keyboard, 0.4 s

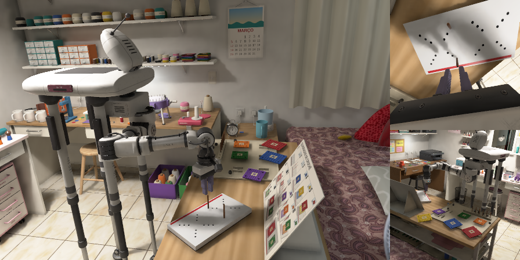R 19 621 1006, 0 100 0, -74 0 -67, 20. Base. Camera 723, -2 34 94, 100 5 0

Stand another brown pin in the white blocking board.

> d16 r20 w87 q5 z4
